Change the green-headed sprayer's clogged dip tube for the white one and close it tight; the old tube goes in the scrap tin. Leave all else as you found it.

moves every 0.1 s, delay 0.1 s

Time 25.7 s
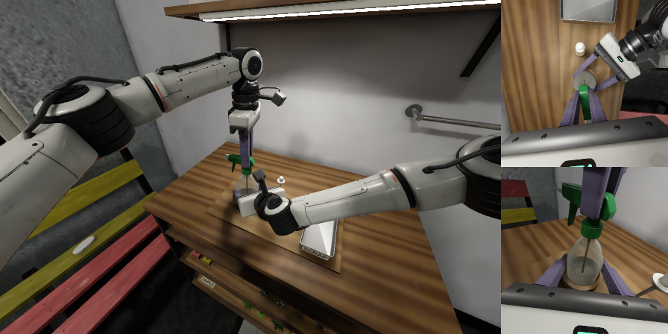C536 R495604359471550581594500534078e575529286 L496574357500600500480500402020e440521309 E510536

L499498500500481500500
L500496500
L500496500500499500500
hold
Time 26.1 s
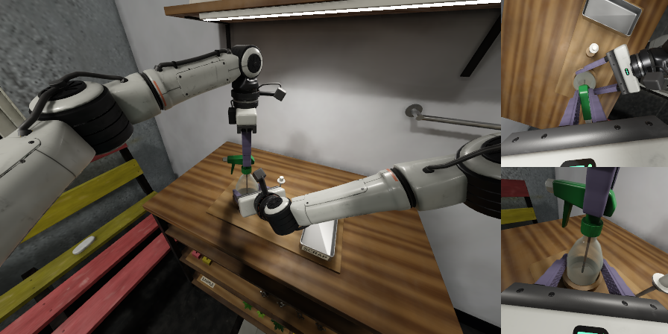C536 R495604359471550581594500534078e575529286 L496573357500600500505500400020e440519309 E510536

hold
hold
R500500500500500500521 L500497500
L500492500
L501485500
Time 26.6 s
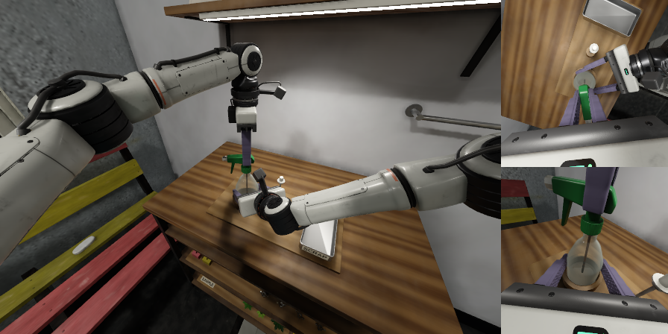C536 R495604360471550581594500534080e575529286 L496572357500600500505500400020e440519308 E510536

L499480500
L488481503
R500499500 L476485508
R500496498e498495500 L463492512
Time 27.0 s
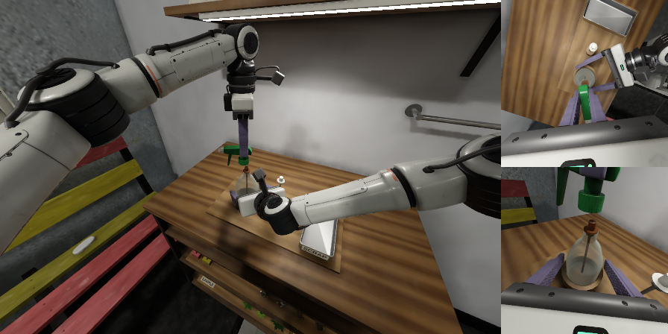C536 R495604360471550581594500534099e575529287 L492564358500600500505500400020e441516308 E510536

R501490496500501500500e499491499 L455498515
R502481493501501500500e502486497 L452501516
R504472491501501501500e506479494 L453501515
R504464488501502501500e508474492 L458499513500500501500
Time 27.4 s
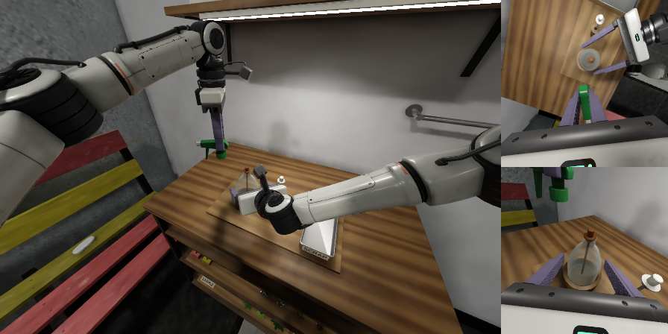C536 R496597357471549582594500533099e576525286 L473563365501600500505500400020e431516307 E510536

R504460487501502501491e508472490 L465499511
R504462490502502500500e505473490 L476500508
R502467496501502500460e502477491 L485500505
R498477507500501500460e498485495 L493500503
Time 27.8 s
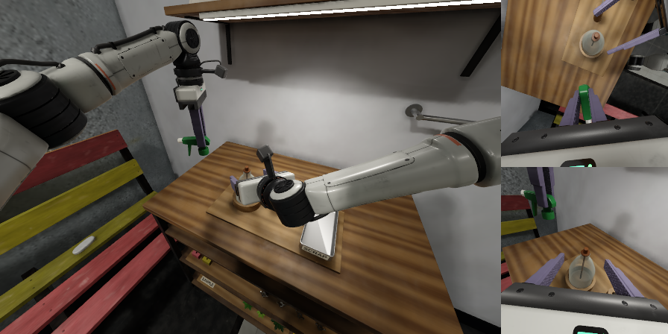C536 R498581352473547584595500530099e579513282 L460562369500600500505500400020e425516307 E510536

R495486515500500500460e494493499
R495496515500500500460e494500502
R496502511501500500475e495503503
R498504507
